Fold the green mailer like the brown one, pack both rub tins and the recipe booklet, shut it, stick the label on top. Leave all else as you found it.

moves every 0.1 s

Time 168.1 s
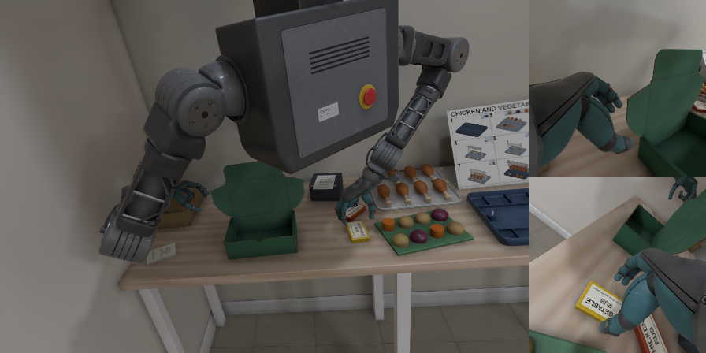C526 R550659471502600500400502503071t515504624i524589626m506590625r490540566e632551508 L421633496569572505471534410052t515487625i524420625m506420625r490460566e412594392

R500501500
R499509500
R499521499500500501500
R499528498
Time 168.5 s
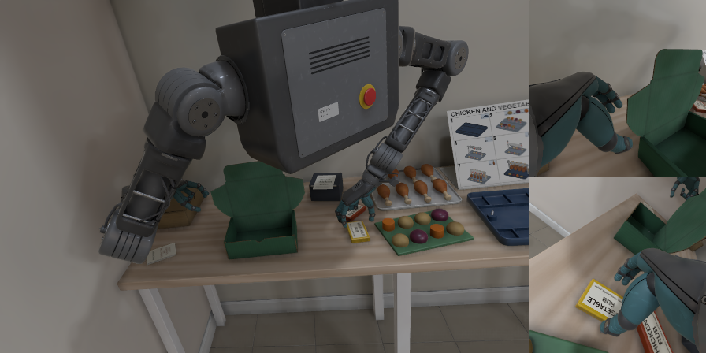C526 R550663471502600500400502503071t515504624i524589626m506590625r490540566e632554508 L421633496569572505471534410052t515487625i524420625m506420625r490460566e412594392

R500529499500499502500
R499520500
R500509500
hold
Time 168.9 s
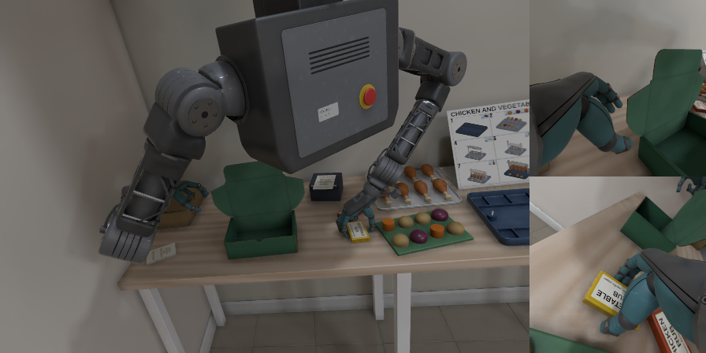C526 R550671471500600500400500502071t515504624i524589626m506590625r490540566e630560506 L421633496569572505471534410052t515487625i524420625m506420625r490460566e412594392

hold
Rt500503500i500498500m500496500
Rt500512500i500490500m500488500
Ri500490500m500488500
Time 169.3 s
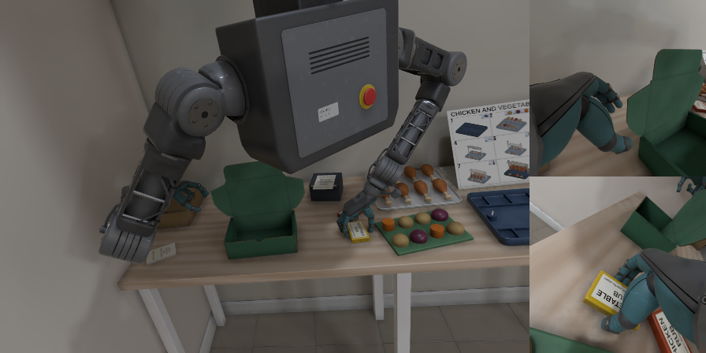C526 R550671471500600500400500502057t515510625i524583626m506583626r490540566e630560506 L421633496569572505471534410052t515487625i524420625m506420625r490460566e412594392

Rt500511500i500490500m500493500
Rt500502500i500499500m500498500
Rt501518498i499494499m500492498r500500498
Rt503532494i499487498m499485496r500500497
Rt503538491i498482497m499482495r500500497
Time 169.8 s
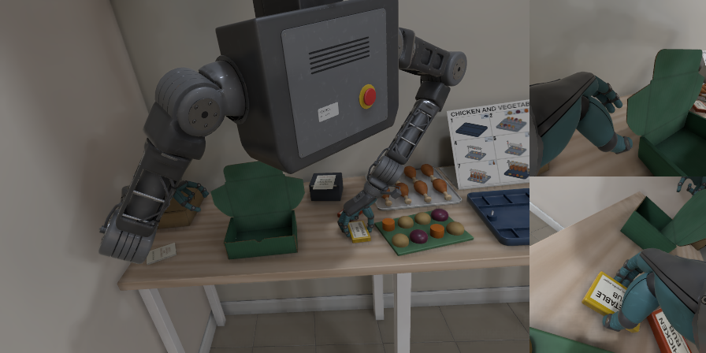C526 R550671471500600500400500502054t515512625i524581626m506581625r490540564e630560506 L421633496569572505471534410052t515487625i524420625m506420625r490460566e412594392

Rt503536491r500500497
Rt503538489i499480496m500479494r500500497
Rr500500497
Rt503537490r500500497
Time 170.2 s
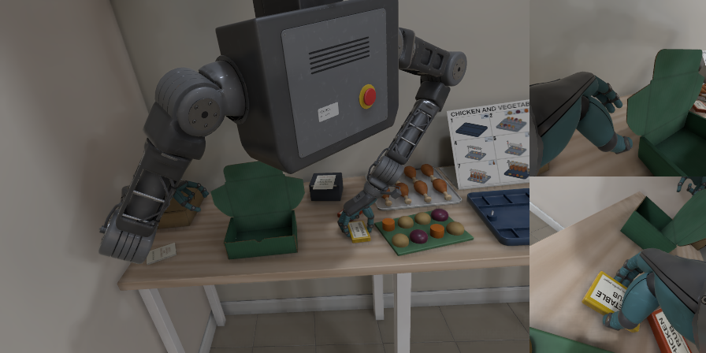C526 R550671471500600500400500502053t515513624i524581625m507580625r490540561e630560506 L421633496569572505471534410052t515487625i524420625m506420625r490460566e412594392

hold
Rt502535492i498483497m499482495r500501497
R500499500t502532493i498484498m499483496
R500488500t502530494i498485498m499484496
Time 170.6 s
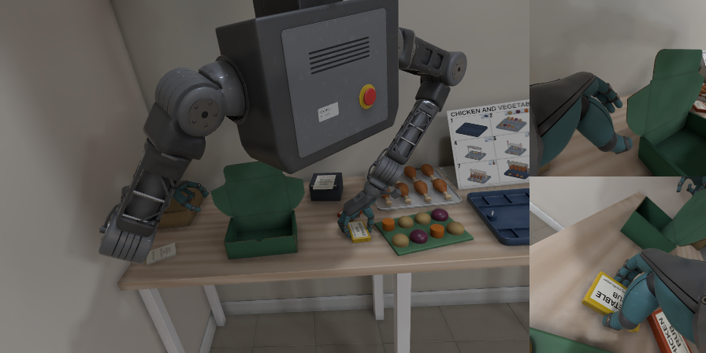C526 R550671471500600500400500502053t515512624i524580625m507580625r490541557e630560506 L421633496569572505471534410052t515487625i524420625m506420625r490460566e412594392

R499475500t502529494i499486498m499485496r499501499
R490468499500501502500t502528494
R478469496500502505500r500501499
R464475493500503508500t502530494i499485498m499484496r500501499e495509501
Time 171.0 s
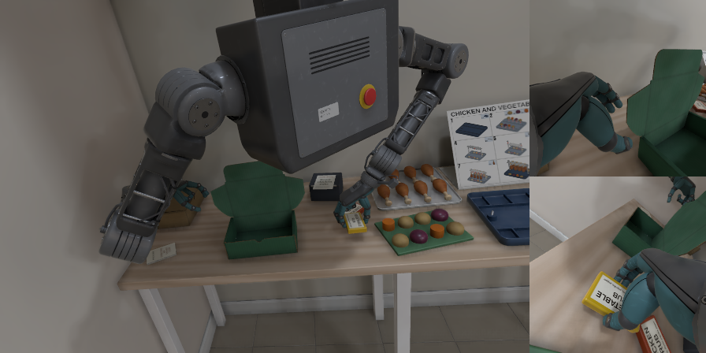C526 R546660470497600500400497503053t515512624i524581625m506580625r490542556e632555507 L421633496569572505471534410052t515487625i524420625m506420625r490460566e412594392

R456481492501504509500t502532493i499484498m499483496e491522499
R451485491501505511500e487531496
R451487490500505511500
R451489493500505510500
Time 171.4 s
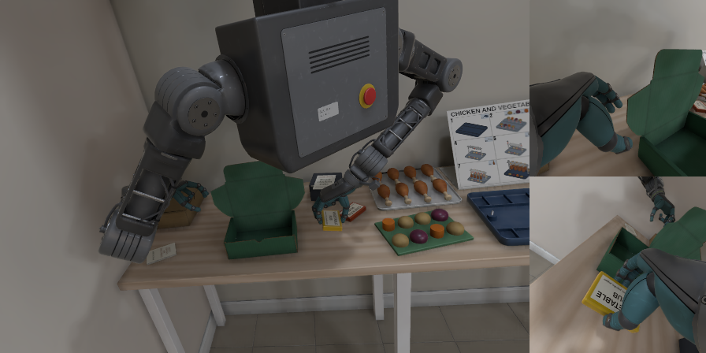C526 R526653467483599502402483509053t515512624i524580625m506580625r490543555e627566506 L421633496569572505471534410052t515487625i524420625m506420625r490460566e412593392

R449490496501504508500
R448493502501502506500
R448496507500501503500
R449499511e463529507
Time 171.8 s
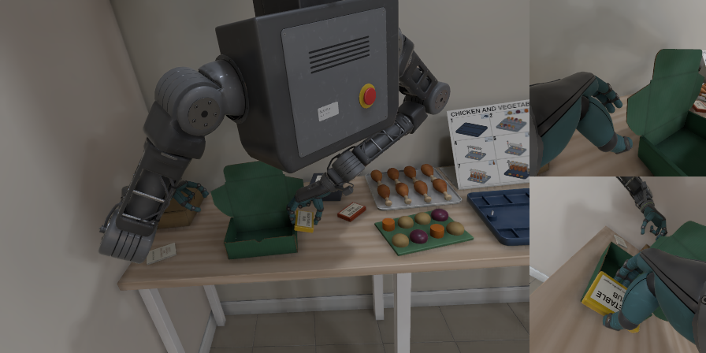C526 R505650468475597503404475513053t515512624i524580625m506580625r490543555e617580505 L421633496569572505471534410052t515487625i524420625m506420625r490460566e412593392

R448500511e459526509
R448500512e457523509
R450499512e458520508
R466499508e470512505
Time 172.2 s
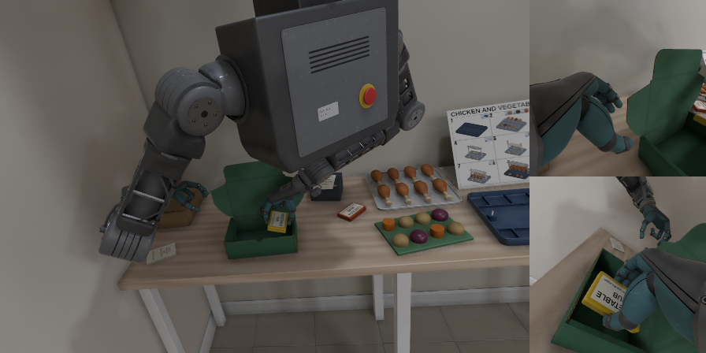C526 R484650473475597503404475513053t515512624i524580625m506580625r490543555e599590509 L421633496569572505471534410052t515487625i524420625m506420625r490460566e412593392

R485499503e487505502
Re498500500
hold
L500499501
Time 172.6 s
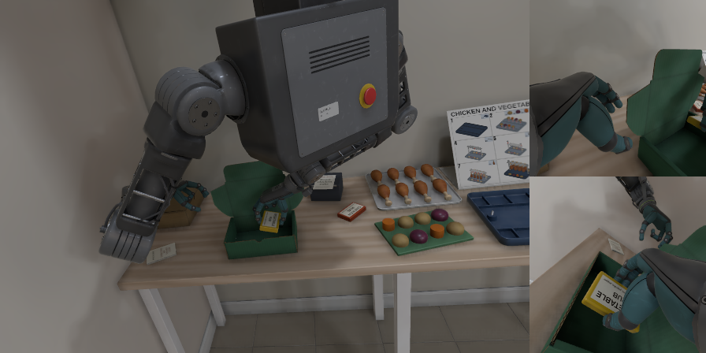C526 R480650474475597503404475513053t515512624i524580625m506580625r490543555e596591510 L421633496569572505471534410052t515487625i524420625m506420625r490460566e412593392

R500510502500500496500 L501502515
R499523504499500490500 L502505534
R498531506499500485500 L505507547500501500500
R497533504499500484500 L509508547
